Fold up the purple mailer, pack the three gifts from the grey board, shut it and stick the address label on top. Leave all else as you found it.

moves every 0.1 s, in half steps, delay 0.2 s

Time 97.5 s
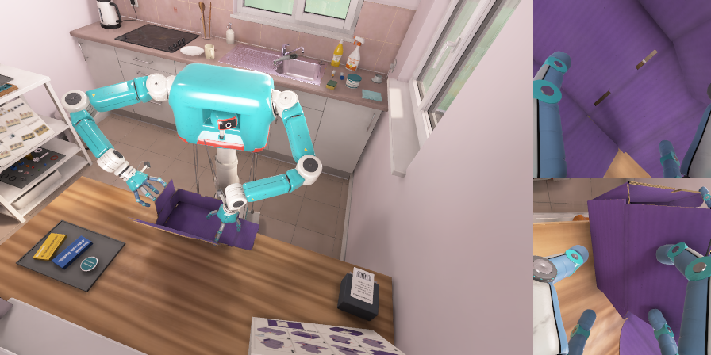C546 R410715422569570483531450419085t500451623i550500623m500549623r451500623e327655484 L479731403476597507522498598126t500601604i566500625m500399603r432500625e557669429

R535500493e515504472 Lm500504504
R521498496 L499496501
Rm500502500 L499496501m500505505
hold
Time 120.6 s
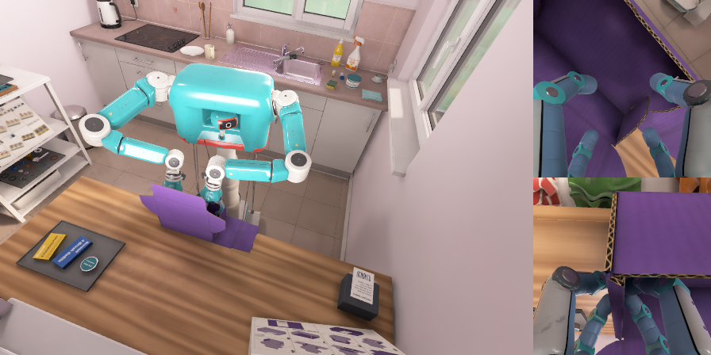C546 R422731423490591460553470420012t500483620i509500618m500508618r483500621e360655446 L463715411480597485526520594078t500545623i542500623m500454624r458500623e545660424

L483496500496514515500t500496500i497500500m500503500r503500500
Ri497500499 L483496503496516515500i495500500m500504500r505500500
Rr508500496 L483496503496516515500t500493499i489500499m500510499r511500499
L482496501494514517500t500499500i499500500m500501500r501500500
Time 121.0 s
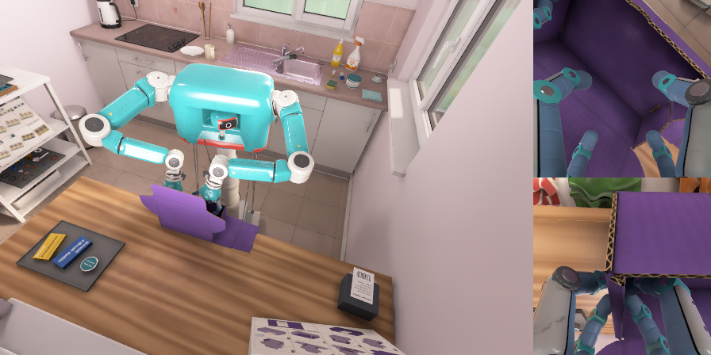C546 R422731423490591460553470420013t500482620i509500618m500509618r483500621e360655446 L459714410468593483533528590077t500545623i544500623m500455623r455500623e548662424

L482496501494514517500t500495499i494500499m500506499r506500499e513508504
L482498501496516515500t500497500i499500500m500502500r501500500
L483498500496516515500i495500500m500506500r505500500
L483496500496514515500t500498501i498500501m500503501r502500501
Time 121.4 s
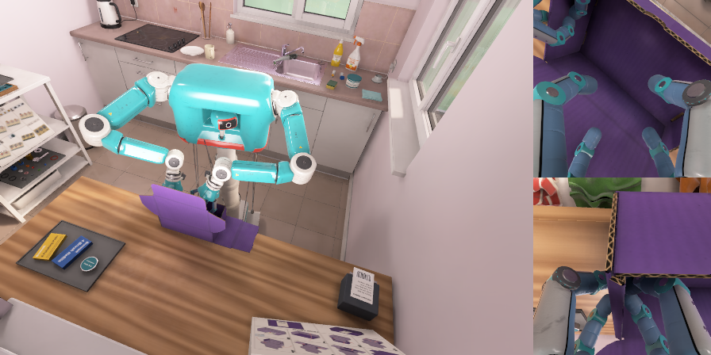C546 R422731423490591460553470420013t500483620i509500618m500509618r482500621e360655446 L454714410455588484540536584066t500540623i538500622m500461623r462500622e550664425

L484496501496514515500t500498500i497500500m500503500r503500500
L483496503496514515500t500493499i491500498m500509498r509500498
L482496501496514515500t500495500i495500500m500505500r505500500
L480496500494516517500t500496501
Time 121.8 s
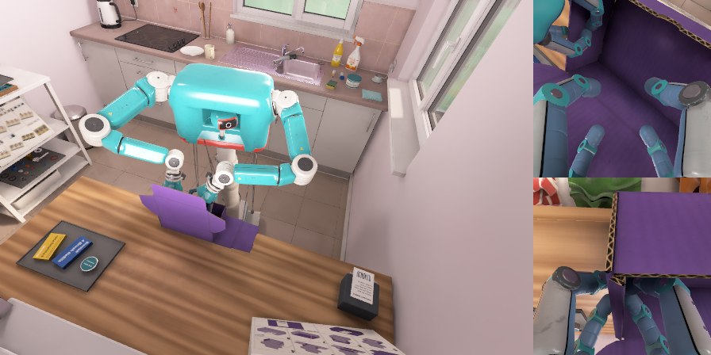C546 R422731423490591460553470420013t500483620i509500618m500509618r482500621e360655446 L450714410443581487544544578058t500536623i535500623m500465623r465500623e552667427

L482496501494516517500t500499500m500501500
L483496503496514515500t500495499i493500499m500508498r508500499
L483496500496514515500t500495500i496500500m500505500r504500500
L482498498496514515500i496500501r504500501
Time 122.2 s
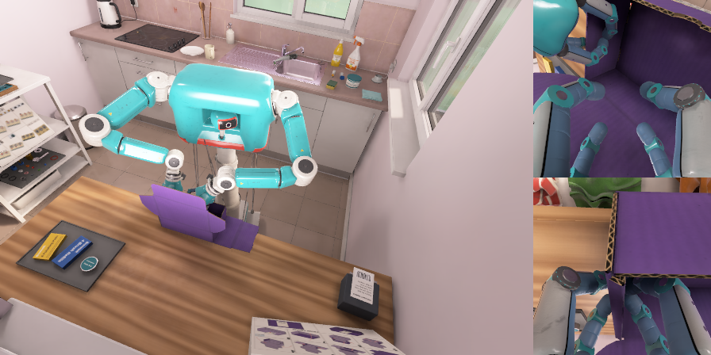C546 R422731423490591460553470420013t500483620i509500618m500509618r482500621e360655446 L446713410432573491547552571048t500531623i530500623m500470623r470500623e553670428

Rr508500497 L482498501496514515500t500496501i497500501m500502501r503500501
L482496501494514517500t500496500i496500500m500503500r504500500
L482496501494514514500t500497499i495500498m500505499r505500498
L477500500496510510500t500493497i490500496m500511496r510500496
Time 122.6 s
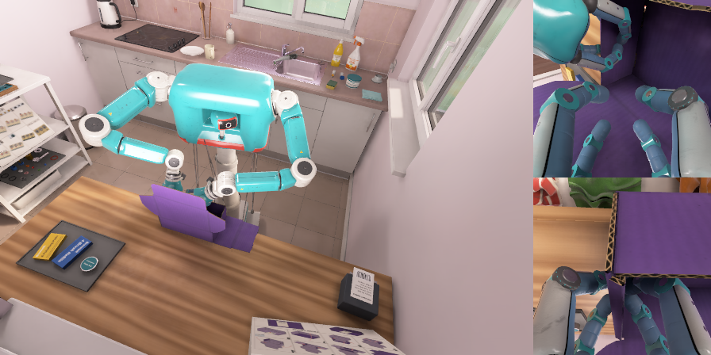C546 R422731423490591460553470420013t500483620i509500618m500509618r482500621e360655446 L441713410423564496548560564037t500525623i525500623m500475623r475500623e552673429

L473500498498506507500t500496500i496500500m500504500r504500500
L473502498m500502501
L470502498t500498501i500500502m500500502r500500502
L469502497t500497501i497500501m500503501r503500501
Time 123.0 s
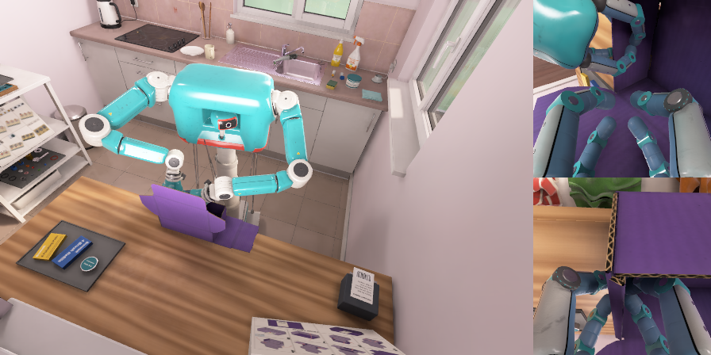C546 R422731423490591460553470420013t500483620i509500618m500509618r482500621e360655446 L436713409419559500547565559025t500520622i518500622m500482622r482500622e549675429

L469502497t500496500m500504500r504500500
L470502498t500496500i495500500m500505500r505500500
L469502500t500495500i495500500m500505500r505500500
L465502501t500496500i495500500m500505500r505500500
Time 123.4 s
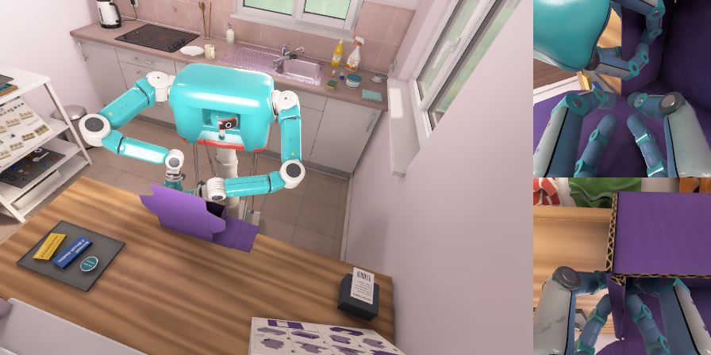C546 R422731423490591460553470420013t500483620i509500618m500509618r482500621e360655446 L429714408419559500547565559019t500516623i516500623m500484623r484500623e542676429

L462502504t500495500i495500500m500505500r505500500e462494498
L460502508t500498500i497500499m500503499r503500499
L460502508t500495498i492500496m500508496r508500496
L476506504t500499499i497500499m500502499r503500499
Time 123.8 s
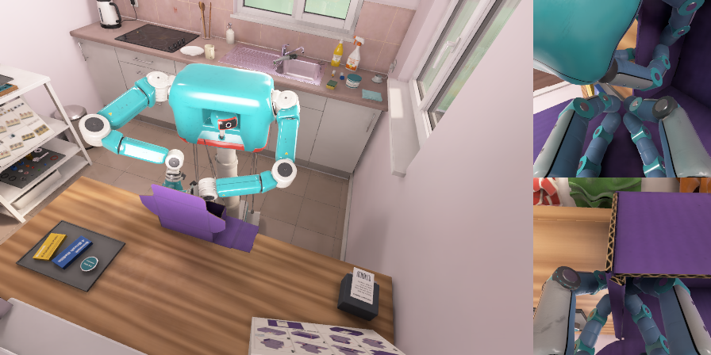C546 R422731423490591460553470420013t500483620i509500618m500509618r482500621e360655446 L421715409419559500547565559008t500511623i511500623m500490623r490500623e535676429

L494512503t500496498i493500497m500507497r507500497
L499516504t500494497i491500495m500509495r509500495
Rm501496497 L497520506500500500500t500495497i492500495m500509495r508500495
Rm501496497 L497520506t500495497i491500495m500509495r509500495
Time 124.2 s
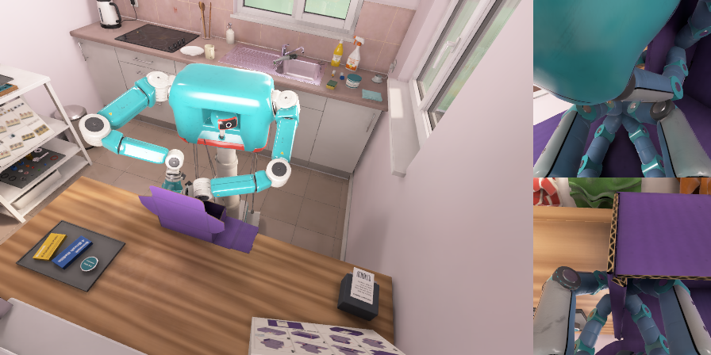C546 R422731423490591459553470420012t500483620i509500618m500508618r482500621e359655446 L417717409419559500548565559002t500508622i507500622m500493622r493500622e529676429

Rm501496497 L498522507t500494497i489500494m500512494r511500494
Rm501496497 L498520507t500493496i488500493m500512493r512500493
Rm501496497 L501518504t500499499i497500498m500503498r503500498
Rm501496497r508499496 L501522504t500503503i502500502m500498502r498500502
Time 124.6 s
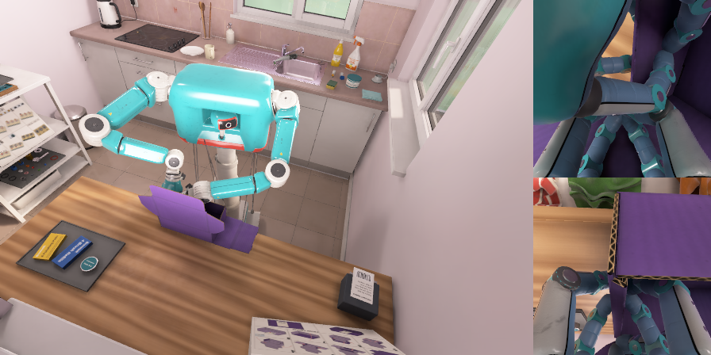C546 R422731423490591459553470420012t500483620i509500618m500508618r482500621e359655446 L417721409419559500548565559000t500506621i507500621m500493622r493500622e529678430

Ri497499498r508499496 L503524506t500504503
Ri497499498m501496498 L504524504t500505504m500499501
Lt500506504r498500501
Ri496499497 L501522504t500507504
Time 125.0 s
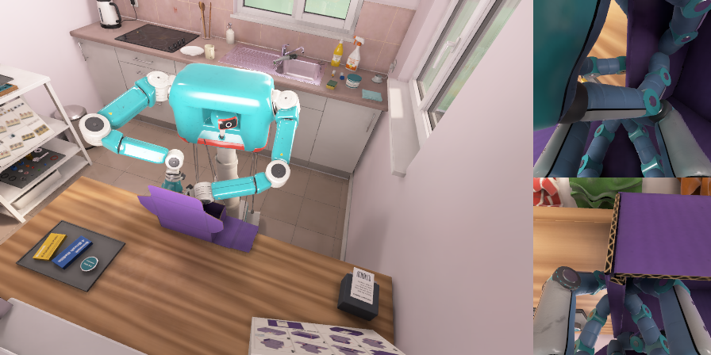C546 R421731423489591459552470420013t500483620i509500618m500509618r482500621e359655446 L418722409418557500546566559001t500505621i510500624m500491624r493500622e529680431

Ri496499497m501495497r508499497 Lt500508504
Rt500502499i497500498m501496498r506500498 L503518503t500509504
Rt500501499i499500499m500499499r502500499 L514490500t500512506
Rt500499500i501500500m500501500r499500500 L530468499t500515507i500500499m500499500r499500500
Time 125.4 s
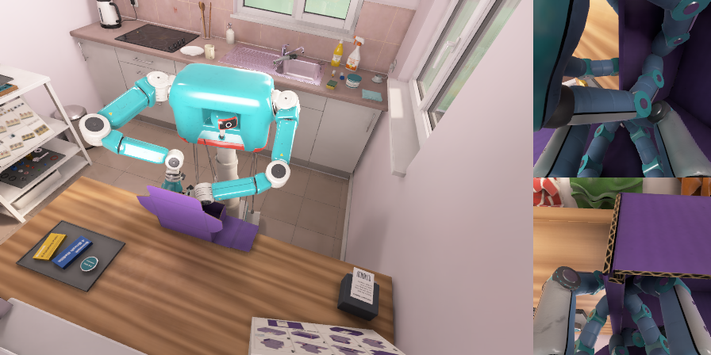C546 R421731423489591460552471420013t500483620i510500618m500509618r482500621e359655446 L418723409419558500547566559000t500503620i510500624m500491624r490500623e529680431

Rt500498500i502500500m500502500r498500500 L542460501t500508503
Rt500496500i503500500m500503500r497500500 L554466504t500500499i503500500m500497500r498500500
Rt500496500i504500500m500504500r496500500 L561474505t500497497r498500500
Rt500490502i516500503m500517503r490500501 L561478505t500498498i504500500m500497500r497500500e561484497
